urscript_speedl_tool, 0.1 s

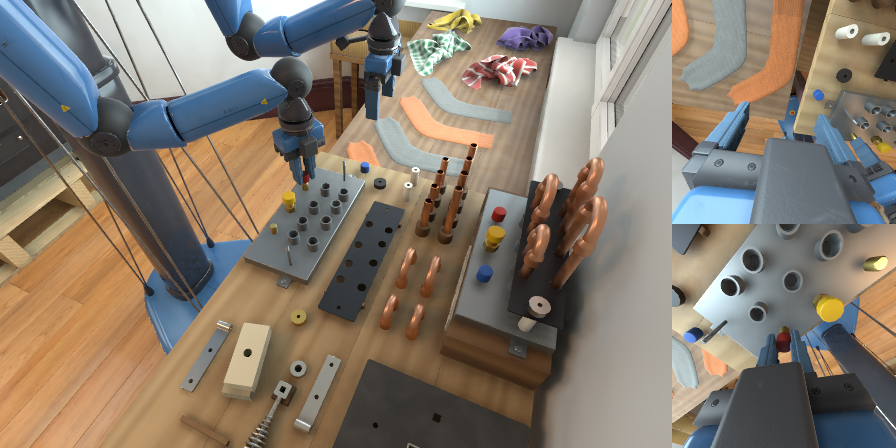R -91 565 641, 0 100 -1, -82 0 -58, 21. L 86 486 797, 0 100 0, -42 0 -91, 94. Base. Camera 628, -3 75 66, 100 3 0

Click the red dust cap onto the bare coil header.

speedl(in_tool([0.000, 0.000, 0.020, 0.00, 0.00, 0.00]), a=5) # right
rq_move(255) # right
speedl(in_tool([0.000, 0.000, 0.000, 0.00, 0.00, 0.00]), a=5) # left
rq_move(0) # left
set_base([0.000, 0.000, 0.00])
